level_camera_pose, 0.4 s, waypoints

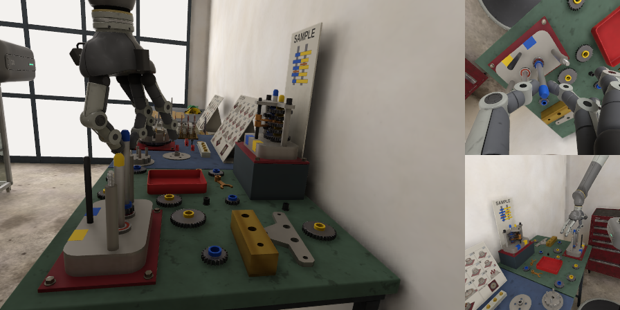R -185 111 484, 4 100 7, 46 -9 88, 8, tips 0 -16 175, 30 94 176, 0 15 177, -30 99 175. Base. Camera 300, 2 25 97, 100 -8 0
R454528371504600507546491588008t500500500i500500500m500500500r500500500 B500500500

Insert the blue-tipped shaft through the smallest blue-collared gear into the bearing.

R454534371504600507546492588000t500526487m500458475
